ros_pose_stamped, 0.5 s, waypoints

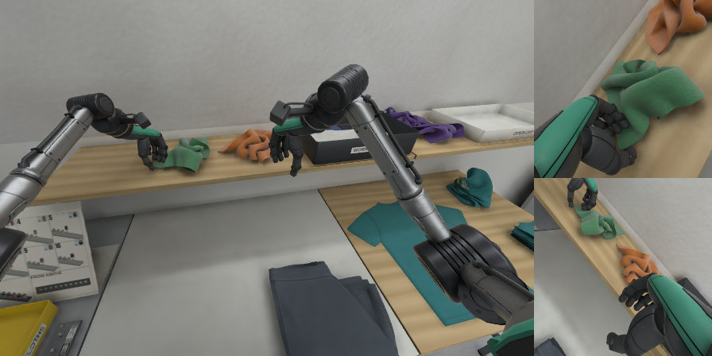R 499 -149 1230, 4 1 -100, 94 34 4, 50, tips 15 14 124, 21 79 126, 4 79 125, -13 80 122, -27 82 109. L 694 192 1158, -1 1 -100, -90 44 1, 30, tips 15 -24 124, 21 -70 125, 4 -69 125, -12 -70 122, -28 -72 109. Base. Head -12 36. Camera 88 -18 1503, 79 -17 -59, -21 -98 0
right_pose: {position: {x: 0.4992, y: -0.1492, z: 1.2295}, orientation: {x: 0.575, y: 0.818, z: 0.016, w: 0.013}}
right_gripper: {position: 0.0497}
right_thumb: {thumb_x: 0.0151, thumb_y: 0.0143, thumb_z: 0.1242}
right_index: {index_x: 0.0209, index_y: 0.0791, index_z: 0.1255}
right_middle: {middle_x: 0.0044, middle_y: 0.0790, middle_z: 0.1251}
right_ring: {ring_x: -0.0127, ring_y: 0.0799, ring_z: 0.1219}
right_little: {little_x: -0.0272, little_y: 0.0821, little_z: 0.1092}
left_pose: {position: {x: 0.6943, y: 0.1916, z: 1.1585}, orientation: {x: 0.528, y: -0.849, z: -0.006, w: 0.003}}
left_gripper: {position: 0.0302}
left_thumb: {thumb_x: 0.0151, thumb_y: -0.0241, thumb_z: 0.1243}
left_index: {index_x: 0.0209, index_y: -0.0696, index_z: 0.1253}
left_middle: {middle_x: 0.0044, middle_y: -0.0690, middle_z: 0.1249}
left_ring: {ring_x: -0.0124, ring_y: -0.0698, ring_z: 0.1219}
left_little: {little_x: -0.0278, little_y: -0.0720, little_z: 0.1092}
base: {forward: 0.0000, left: 0.0000, turn_left: 0.000}
head: {pan: -0.208, tilt: 0.628}

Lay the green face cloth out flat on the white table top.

right_pose: {position: {x: 0.4990, y: -0.1496, z: 1.2299}, orientation: {x: 0.575, y: 0.818, z: 0.016, w: 0.013}}
right_gripper: {position: 0.0493}
right_thumb: {thumb_x: 0.0153, thumb_y: 0.0139, thumb_z: 0.1243}
right_index: {index_x: 0.0208, index_y: 0.0793, index_z: 0.1255}
right_middle: {middle_x: 0.0044, middle_y: 0.0791, middle_z: 0.1251}
right_ring: {ring_x: -0.0128, ring_y: 0.0806, ring_z: 0.1219}
right_little: {little_x: -0.0272, little_y: 0.0826, little_z: 0.1091}
left_pose: {position: {x: 0.6940, y: 0.1914, z: 1.1523}, orientation: {x: 0.530, y: -0.848, z: -0.006, w: 0.003}}
left_gripper: {position: 0.0301}
left_thumb: {thumb_x: 0.0152, thumb_y: -0.0232, thumb_z: 0.1242}
left_index: {index_x: 0.0209, index_y: -0.0691, index_z: 0.1254}
left_middle: {middle_x: 0.0034, middle_y: -0.0696, middle_z: 0.1257}
left_ring: {ring_x: -0.0124, ring_y: -0.0697, ring_z: 0.1219}
left_little: {little_x: -0.0277, little_y: -0.0718, little_z: 0.1092}
base: {forward: 0.0001, left: 0.0002, turn_left: 0.000}
head: {pan: -0.206, tilt: 0.629}
